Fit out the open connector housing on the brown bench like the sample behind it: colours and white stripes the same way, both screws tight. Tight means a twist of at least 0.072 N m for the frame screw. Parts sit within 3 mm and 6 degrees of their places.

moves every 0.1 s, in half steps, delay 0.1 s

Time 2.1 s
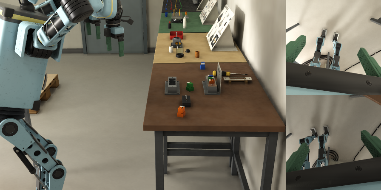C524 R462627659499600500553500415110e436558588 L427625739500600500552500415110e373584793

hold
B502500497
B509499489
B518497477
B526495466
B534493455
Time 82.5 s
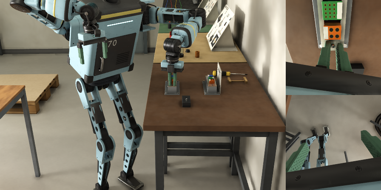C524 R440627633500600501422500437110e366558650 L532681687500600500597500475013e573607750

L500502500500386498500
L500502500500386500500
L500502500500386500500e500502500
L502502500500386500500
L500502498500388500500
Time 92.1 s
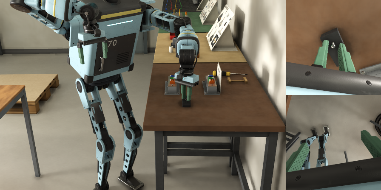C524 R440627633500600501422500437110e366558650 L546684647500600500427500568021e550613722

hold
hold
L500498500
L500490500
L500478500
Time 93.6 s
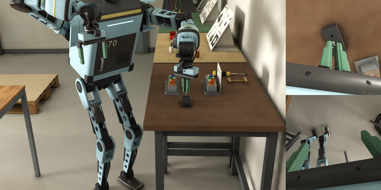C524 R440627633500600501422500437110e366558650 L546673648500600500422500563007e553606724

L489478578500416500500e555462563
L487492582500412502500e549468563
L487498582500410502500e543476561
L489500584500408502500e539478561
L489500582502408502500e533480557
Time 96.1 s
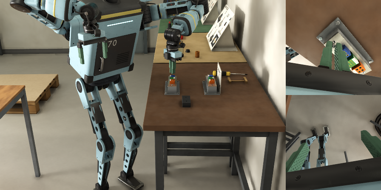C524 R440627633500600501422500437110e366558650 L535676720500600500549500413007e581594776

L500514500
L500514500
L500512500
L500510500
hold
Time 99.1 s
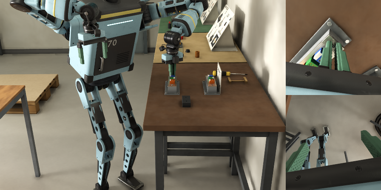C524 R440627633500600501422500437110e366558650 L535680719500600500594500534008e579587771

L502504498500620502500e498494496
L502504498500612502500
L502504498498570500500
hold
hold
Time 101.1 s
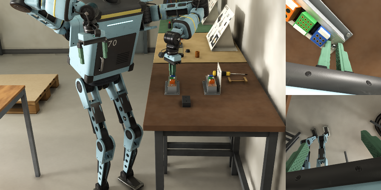C524 R440627633500600501422500437110e366558650 L535680719500600500447500585012e581597775

L502502500500382500500
L500500500500384500500e500506500
L500500500500384500500
L498500500500384500500
L500500500500384500500e500506502
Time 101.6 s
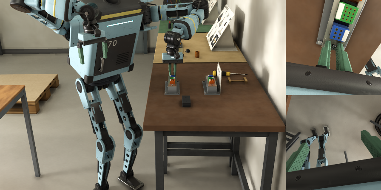C524 R440627633500600501422500437110e366558650 L536680719500600499400500492012e582600776

L500500500500382500500
L500500500500382500500
L500502502502382500500e500508500
L500500500500384500500
L500500500500384500500
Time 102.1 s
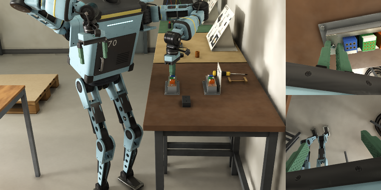C524 R440627633500600501422500437110e366558650 L536680719500600500461500408012e582602777

L500502500500382500500e500508502
L500500500500390500500
L500500500500432500500
L500500500500476500500
hold
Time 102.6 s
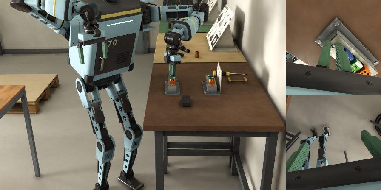C524 R440627633500600501422500437110e366558650 L536680719500600500544500410012e582604778

hold
L500500500500550500487
L500500500500598500500e500488496
L500500498500616500500
L500500498500616500500
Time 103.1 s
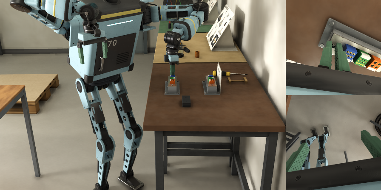C524 R440627633500600501422500437110e366558650 L535680720500600500500500400008e582603777

L500500500500618500500e500490498
L500500500500618500500
L500500500500618502500e500488500
L500500500500618502500
L500500500500618500500e498486494
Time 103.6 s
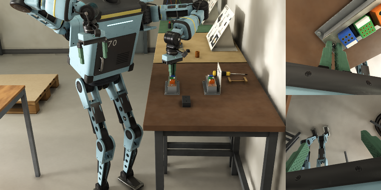C524 R440627633500600501422500437110e366558650 L535680720500600500411500454008e582601777

L500500500500618500500
L500500500500618500500
L500500500500616500500e498494496
L500500500500616502500
L500500500500616502500e498488496
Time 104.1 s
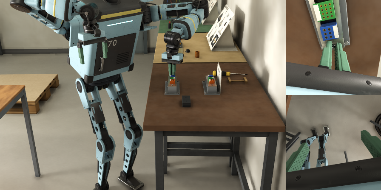C524 R440627633500600501422500437110e366558650 L535680720500600500418500558008e581599776

L500500500500616500500
L500500500500618500500
L500500500500618500500e498490496
L500500500500618502500
L500500500500616502500
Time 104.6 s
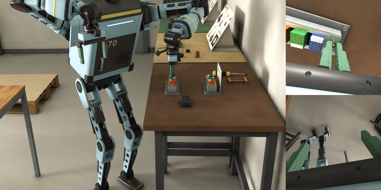C524 R440627633500600501422500437110e366558650 L535680720500600500514500599008e581596775

L500500500498616500500e498490498
L500500500498616500500
L500500500500618500500
L500500500500618500500e496490494
L500500500500616500500
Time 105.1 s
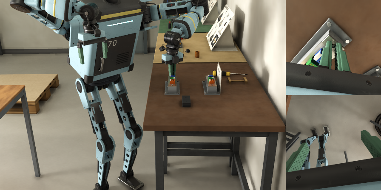C524 R440627633500600501422500437110e366558650 L535680719500600500594500533008e581594774

L500500500500618502500
L500500500500610502500e498492498
L500500500500568500500
L500500500500524500500
hold
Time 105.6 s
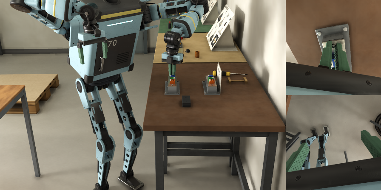C524 R440627633500600501422500437110e366558650 L535680720500600500587500451008e580592773

hold
L500500500500452500515
L500500500500402500505
L500500500500384500500e502506504
L500500500500384500500
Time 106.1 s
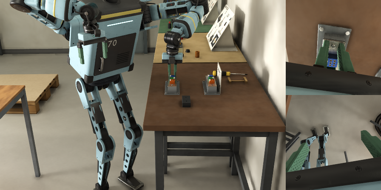C524 R440627633500600501422500437110e366558650 L535680719500600500600500495013e580593774

L500500500502384498500
L500500500502382500500e502506502
L500500500500382500500
L500500500500384498500
L498500500500384498500e500506498
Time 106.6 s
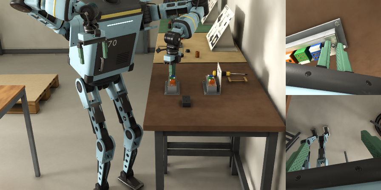C524 R440627633500600501422500437110e366558650 L535680720500600500551500586013e581595775

L500500500500382500500
L500500500500382500500
L500502500500382500500e502508502
L500500500500384500500
L500500500500384500500
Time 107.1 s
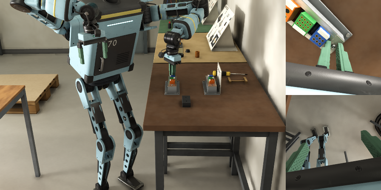C524 R440627633500600501422500437110e366558650 L535681719500600500447500585013e581598775

L500500500500382500500e500506502
L500500500500382500500
L500500500500382500500
L500502500502384500500e502508502
L500500500502384500500
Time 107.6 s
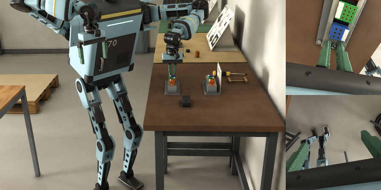C524 R440627633500600501422500437110e366558650 L535680720500600500400500492013e582600776

L500500500500382500500e500506502
L500500500500382498500
L500500500500384498500
L500500500500384500500e500506502
L500500500500384500500
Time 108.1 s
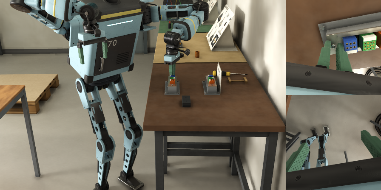C524 R440627633500600501422500437110e366558650 L535680719500600500461500408013e582602777

L500500500500382500500
L500500500500390500500e500508502
L500500500500430500500
hold
hold
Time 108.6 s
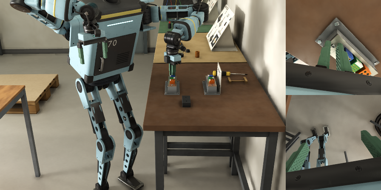C524 R440627633500600501422500437110e366558650 L535680719500600500544500410013e582604777

hold
L500500500500548500487
L500500500500596500500e500492498
L500500500500616500500
L500500500500618500500e500488498
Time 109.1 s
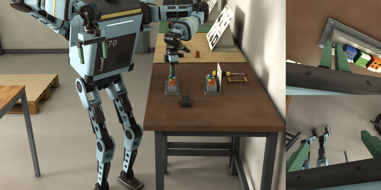C524 R440627633500600501422500437110e366558650 L535680720500600500500500400008e582603777

L500500500500616502500
L500500500500618502500e500488498
L500500500500618500500
L500500500500618500500
L500500500500616500500e500488498
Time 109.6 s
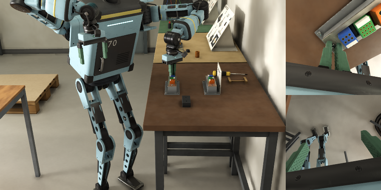C524 R440627633500600501422500437110e366558650 L535680720500600500411500455008e582601776

L500500500500616502500
L500500498500618500500
L500500498500616500500e498490494
L500500500500618500500
L500500500500618502500e498488498
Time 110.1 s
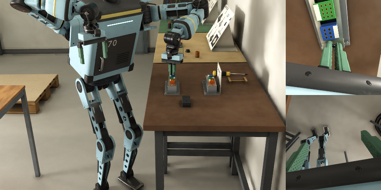C524 R440627633500600501422500437110e366558650 L535681720500600500418500558008e581599775

L500500500500618502500
L500498500500616500500
L500498500500616500500e500490498
L500498500500616502500
L500498500500618502500e498488498
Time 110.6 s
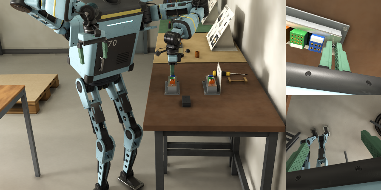C524 R440627633500600501422500437110e366558650 L535681720500600500514500599008e581596775

L500498500500618500500
L500498500498616500500
L500498500500616500500e498492496
L500498500500616500500
L500498500500618500500e496486494
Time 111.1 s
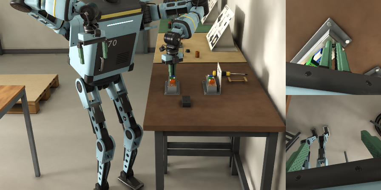C524 R440627633500600501422500437110e366558650 L535681719500600500594500533008e581594774

L500498500500618502500
L500498500500608502500
L500498500500568500500
L500498500500526500500
hold
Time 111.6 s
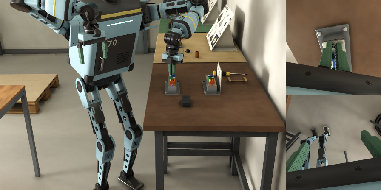C524 R440627633500600501422500437110e366558650 L535681719500600500587500451008e580593773

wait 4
L500496500
hold
hold
L500496500500452500514e500496502
L500496500500402500505
L500498500500382498500e502504502
L500502502500382498500
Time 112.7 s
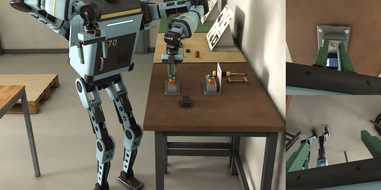C524 R440627633500600501422500437110e366558650 L535680719500600500599500484020e580593774

L500502502500382500500e502506504
L500500500500384500500
L500500500500382500500
L500500500500382500500e502508504
L500500500502382500500
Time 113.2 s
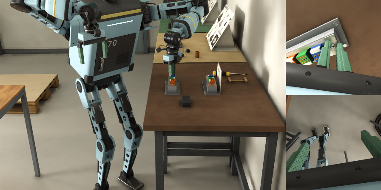C524 R440627633500600501422500437110e366558650 L535680719500600499559500581013e581595775

L500500500502382500500e502504502
L500502500500382500500
L500500500500382498500
L500500500500382498500e502506502
L500500500500382500500
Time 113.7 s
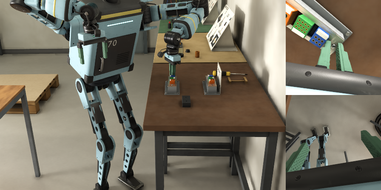C524 R440627633500600501422500437110e366558650 L535680719500600500455500589013e581598775

L500500500500382500500e500506502
L500500500500382500500
L500500500500384500500e498506498
L500500500500382500500
L500500500500382500500
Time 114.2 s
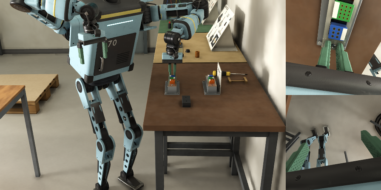C524 R440627633500600501422500437110e366558650 L535680720500600500400500500013e581599776

L500500500500382500500e502506504
L500500500500382500500
L498500500500382500500
L498500502500382500500e500510502
L500500500500382500500
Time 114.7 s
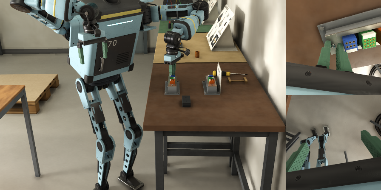C524 R440627633500600501422500437110e366558650 L535680719500600500455500411013e582602777

L500500500500382500500e500506502
L500500500500390500500
L500500500500432500500
L500502500500476500500
hold
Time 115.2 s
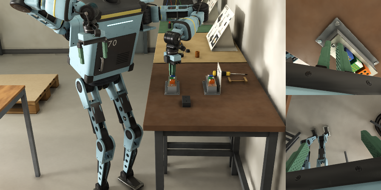C524 R440627633500600501422500437110e366558650 L535680720500600500546500411013e582604778

hold
hold
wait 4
L500502500500548500487
L500502500500598500500e498490494
L500500500500616500500
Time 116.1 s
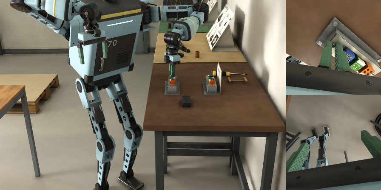C524 R440627633500600501422500437110e366558650 L535680719500600500525500403008e582604778

L500500500500616500500
L500500500500618500500e500490498
L500500500500620500500
L500500500500618500500e496488492
L500500498500618500500
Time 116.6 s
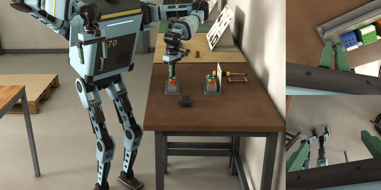C524 R440627633500600501422500437110e366558650 L535680720500600500425500434008e582601777

L500500498500618502500
L500500498500618502500e498490496
L500500498500618500500
L500500498500618500500
L500500498500618500500e498490494
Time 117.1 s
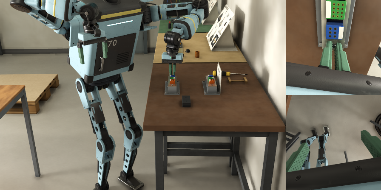C524 R440627633500600501422500437110e366558650 L535680720500600500407500537008e581599776

L500500498498618500500
L498500498498618500500
L498500500500618500500e498490494
L498500500500618502500
L498500500500616502500e498490498
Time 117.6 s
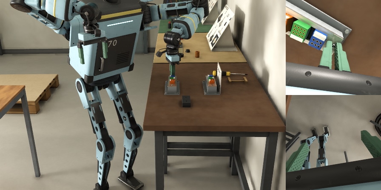C524 R440627633500600501422500437110e366558650 L535680720501600500491500600008e581596775

L498500500500618502500
L498500500500618500500
L498500500500618500500e498490494
L498500500500618502500
L500500500500618502500
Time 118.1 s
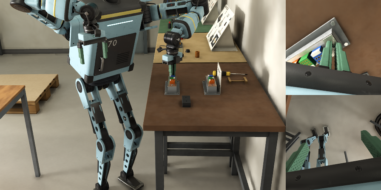C524 R440627633500600501422500437110e366558650 L535680719501600500584500554008e580594774

L500500500500618502500e498490498
L500500500500618500500
L500500500500610500500
L500500500500570500500
hold
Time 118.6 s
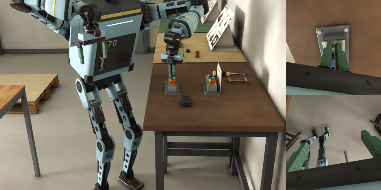C524 R440627633500600501422500437110e366558650 L535681719500600500589500455008e580592773

hold
L500500500500500500500
L500500500500492500515
L500500500500452500505e500498500
L500500500500408500500
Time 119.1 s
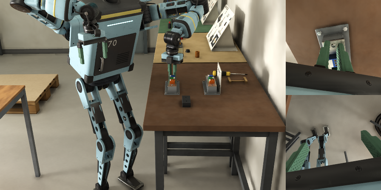C524 R440627633500600501422500437110e366558650 L535680719500600500590500457018e580592773

L500500500500386500500e502504504
L500500500500382500500
L500502500500382500500
L500502500500382500500e502508504
L500500500500382498500
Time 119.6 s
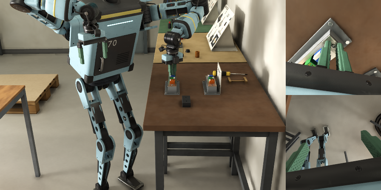C524 R440627633500600501422500437110e366558650 L535681719500600500582500557013e581594774

L500500500502382498500
L500502502500382500500e502508504
L500500500500382500500
L500498500500382500500e502506504
L500500500500382500500
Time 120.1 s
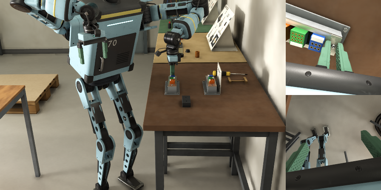C524 R440627633500600501422500437110e366558650 L535681719500600500487500599013e581596775

L500500500500382500500e500508502
L500500500500382500500
L500500500500382500500e500508502
L500502500502382500500
L500500500502382500500e500506500
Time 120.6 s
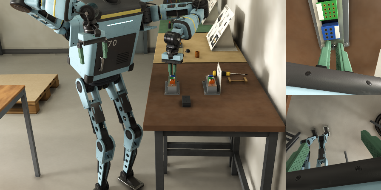C524 R440627633500600501422500437110e366558650 L535681720500600500405500532013e581599776

L500500500500382500500
L500500500500382498500
L500502500500382500500e500508500
L500500500500382500500
L500500500500382500500
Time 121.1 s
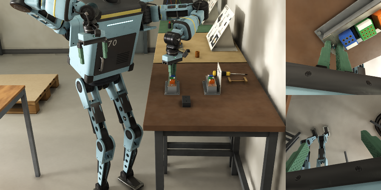C524 R440627633500600501422500437110e366558650 L535681719500600500428500430013e582601776

L500500500500382500500e500508502
L500500500500382500500
L500500500500384498500
L500500500500390498500e500506500
L500500500500432500500
